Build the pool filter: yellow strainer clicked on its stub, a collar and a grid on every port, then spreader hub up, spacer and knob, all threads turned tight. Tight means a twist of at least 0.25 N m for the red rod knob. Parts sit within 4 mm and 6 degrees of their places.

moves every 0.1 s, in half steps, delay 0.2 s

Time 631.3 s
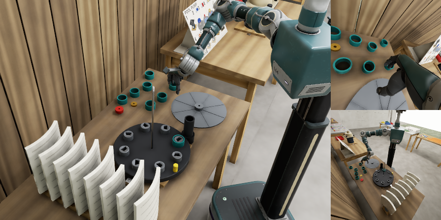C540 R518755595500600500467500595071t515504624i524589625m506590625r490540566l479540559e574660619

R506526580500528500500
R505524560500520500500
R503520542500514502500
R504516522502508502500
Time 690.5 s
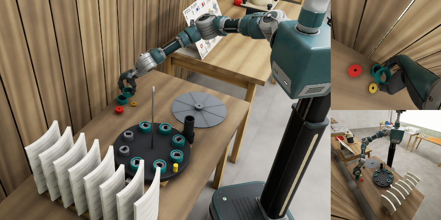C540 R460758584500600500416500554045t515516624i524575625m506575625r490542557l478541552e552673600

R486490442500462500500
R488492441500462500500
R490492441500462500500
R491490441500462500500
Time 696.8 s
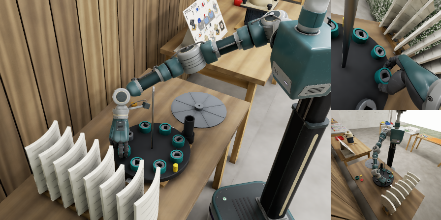C540 R464762490499600501502501400046t515515624i524576625m506575625r490543556l478542551e530683544

R504470501t500498500i500503500m500502500
R503450508498504502500t500495500i500506500m500507500r500499501l500499501e493480550
R505438517500508500500t500490500i500511500m500512500r500499502
R504442536500518500500i500510500r500498506l501498505
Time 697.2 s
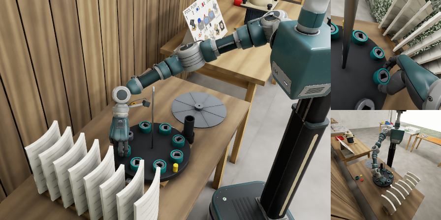C540 R464758490499600501501501400051t515513624i524579625m506578625r490543556l478542551e530682547

R505458550500526500500m500506500r500499504l501499504
R504478566498532500500r500497504l501498504
R501492573498536500500r500498503l501498503
R497502576500538500500r500499503e524490567
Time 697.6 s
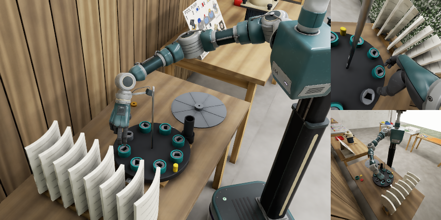C540 R465748499498600501487500401071t514504624i524590625m507589625r490541561l479540555e531677564

R497506576500538498500l500500502e523488559
R494508578500538498500r500500502
R492510581500536500500r500501502
R490512581500536500500l500501501
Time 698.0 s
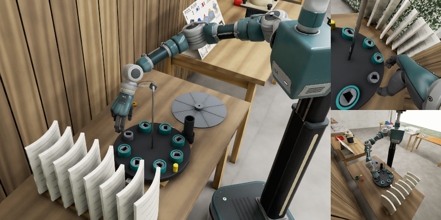C540 R464748515499600500460500408072t514503624i524590625m507590625r490539564l479538558e536675580

R488512581500538500500
R488512581500538500500
R488512581500536500500e519490529
R488514581500536502500e517490525
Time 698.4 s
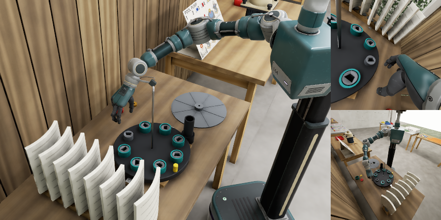C540 R461751533500600500436500423072t514503624i524590625m507590625r490540566l479539559e542674589

R488514579500538502500e516494522
R490516579500538500500e515498518
R490516581500538500500e513498514
R492516581500538500500e510500512
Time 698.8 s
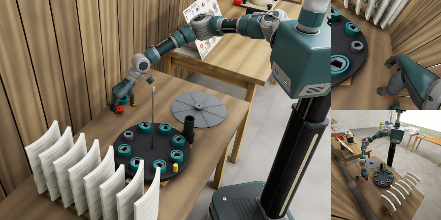C540 R458754551499600500418499443072t514503624i524590625m507590625r490540566l479539559e546672595

R492516579500536500500e508500509
R490516581500536500500
R490514579500538500500
R491516573500534500500
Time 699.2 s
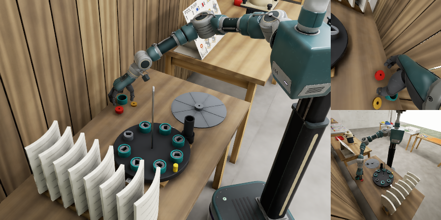C540 R456758568500600499406500467072t514503624i524590625m507590625r490540566l479539559e548671598

R493516564502530500500
R496516547502524500500
R498514533500518500500
R500512520500510502500
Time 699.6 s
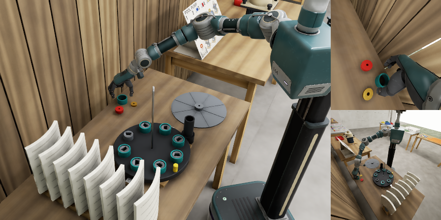C540 R453762584500600500400500491072t514503624i524590625m507590625r490540566l479539559e549673598

R500510512500506502500
R503506504
hold
R504498497502500500500
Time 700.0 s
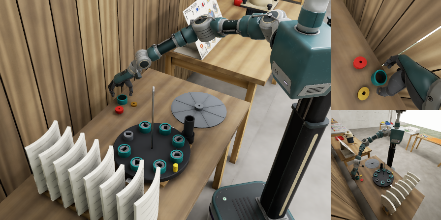C540 R452765588500600499400500498072t514503624i524590625m507590625r490540566l479539559e548675597

hold
hold
hold
hold
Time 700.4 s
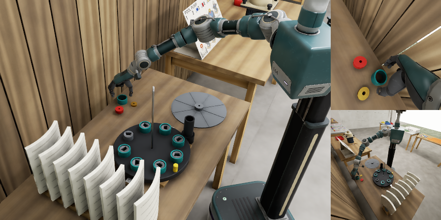C540 R452765588500600500400500498072t514503624i524590625m507590625r490540566l479539559e548675596

R505496495
hold
R505496495
hold
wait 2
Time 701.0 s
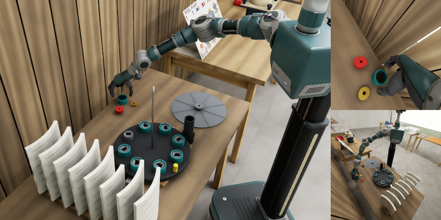C540 R453765588500600500400500498072t514503624i524590625m507590625r490540566l479539559e548675597

R504502497t501506500i500494500m500495500
R506506497
R505512495t500505500i500494500m500495500
R506514497t500505500i500494500m500495500
R503516495t500505500i500494500m500495500
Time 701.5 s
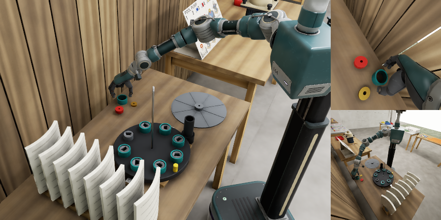C540 R453766588500600500400500498064t515507624i524585625m507586625r490540566l479539559e548675596

R504514497t500505500i500495500m500495500
R503512495t500504500i500495500m500495500
R504508497t500504500i500495500m500495500
R504504497t500504500i500495500m500495500
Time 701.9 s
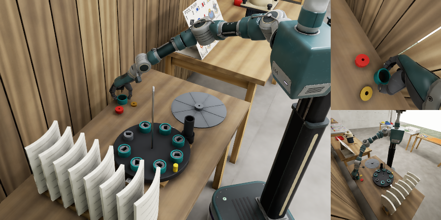C540 R453770587500600500400500498052t515513624i524578625m506580625r490540566l479539559e548678594

Rt500499500i499500500m500499500
Rt500507499i499498499m500498499r500500499
Rt501514498i499495499m500495498r500500497l501500497
Rt501519497i499492499m500492498
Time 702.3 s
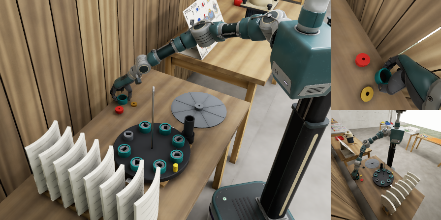C540 R453771588500600500400500498047t515514624i524575625m506576626r490540566l479539559e547679593

Rr500500497
R506494497i499491499m500491498r500500497l501500497
R505482495500498500500r500500497
R502466489500496500500r500500497l500500498
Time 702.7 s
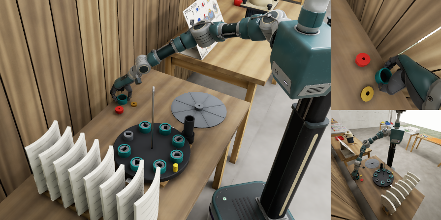C540 R453772588500600500400500498045t515516624i524575625m506576625r490540563l479539557e547679593

R500450467500490500500r500500497l500500498
R500446445500482500500e496470513
R502450420500474500500e493474505
R504460406500470500500r499501499l500501499e489486496
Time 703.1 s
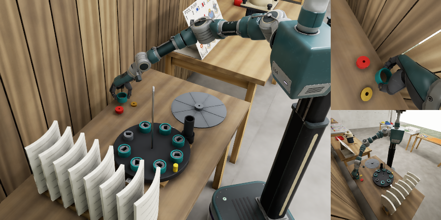C540 R453766585500600500400500494045t515516624i524575625m507576625r491540559l479539554e548676596

R508470397500468500500e488494490
R514476396500466500500e487498486
R520482395500468500500r500501499l500501499e487502484
R524486394500470500500e487504482
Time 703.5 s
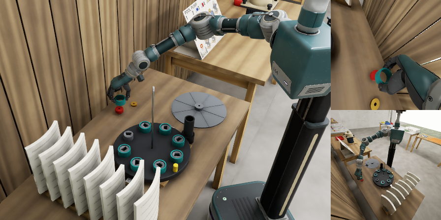C540 R452758567500600500403500474045t515516624i524574625m507576625r490540558l479540552e546671596

R526488396500470500500e486504480
R529486397500470500500r500502499l500501499e486504478
R531486399498472500500e484502476
R533486401498472500500
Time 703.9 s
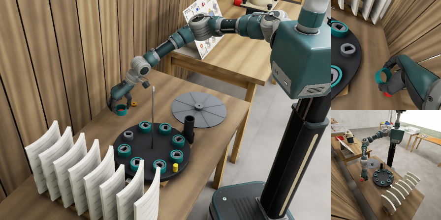C540 R456755545500600500412500452045t515516624i524574625m507576625r490541557l478541551e543671593

R535486409500476500500
R532490419500478500500
R525494437500484500500
R520498454500488500500
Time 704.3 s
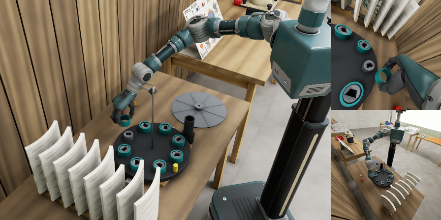C540 R463752524500600500423500436045t515516624i524574625m507576625r490543556l478542551e540672588

R513502469500492500500
R509506480
R506506489500498500500
R505506495
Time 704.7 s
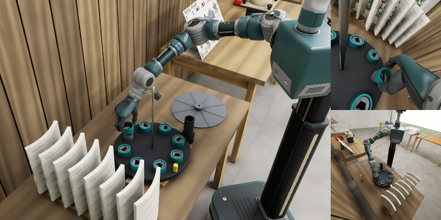C540 R466752514500600500430500429045t515516624i524574625m507576625r490543556l478542551e538673585

hold
hold
hold
hold
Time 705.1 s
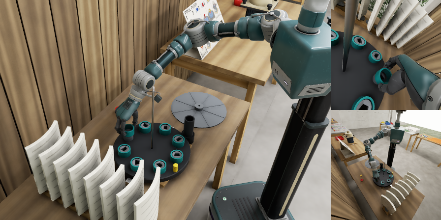C540 R467753512500600500431500428045t515516624i524574625m507576625r490543556l478542551e538674584

hold
R502500500
hold
R502500500
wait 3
R504498497498500500500
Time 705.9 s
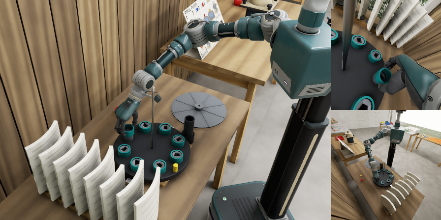C540 R467754513500600500431500428045t515516624i524574625m507576625r490543556l478542551e538674584

hold
R502500500498500498500
R502502500
R502504500498500500500
R504506497
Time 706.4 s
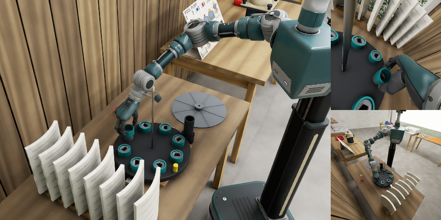C540 R467754513500600498431499428045t515516624i524574625m507576625r490543556l478542551e538674584

R502508500
R502508498
R502508498
R504510499
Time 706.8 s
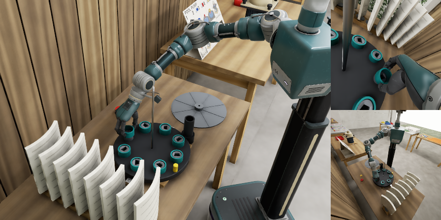C540 R467756513501600497431498428045t515516624i524574625m507576625r490543556l478542551e539675583

R504510499
R504510497
R502508498
R502508500
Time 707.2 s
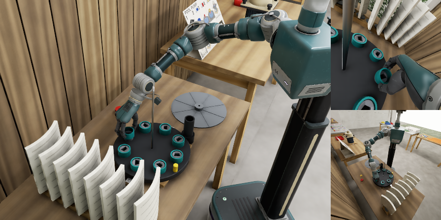C540 R467758513500600497431498428045t515516624i524575625m507576625r490543556l478542551e539676583

R502508500
R504510499
R504508499
R502508500
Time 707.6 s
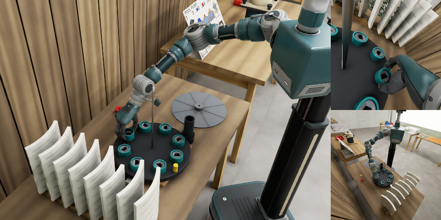C540 R467760512500600497431498428045t515516624i524575625m507576625r490543556l478542551e539678582

hold
Rt500517497i500492498m499492498
hold
hold
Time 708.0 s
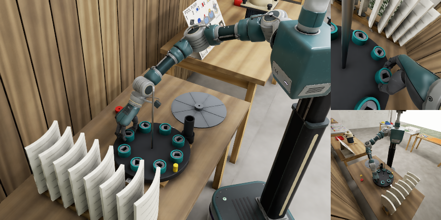C540 R467762513500600497431498428045t515516624i524575625m507576625r490543556l478542551e539678581

R504502499t500509499i500496500m500496499
Rt500499500i499500500m501500500
Ri499501500m500501500
R504498499t500498500i499501500m500501500
R504484497t500498500i500502500m500502500e494488503
R502464498t500497500i500503500m500503500
R502438498t500494500i500508500m500507500r500499504l500499503
